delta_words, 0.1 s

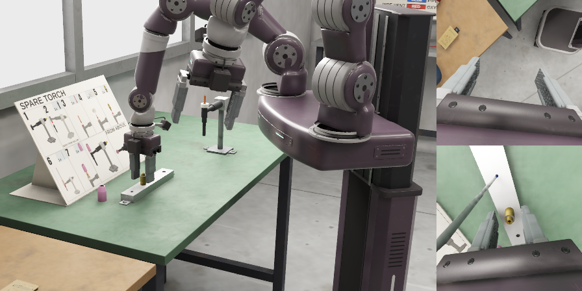R -194 618 1644, 0 100 0, 86 0 -52, 40. L -21 309 1139, -22 96 18, 95 17 26, 94. Base. Camera 1445, 1 30 95, 100 -3 0

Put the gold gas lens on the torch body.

R down 3 away 1 tipaway 0 L right 0 tipaway 0 B500500500
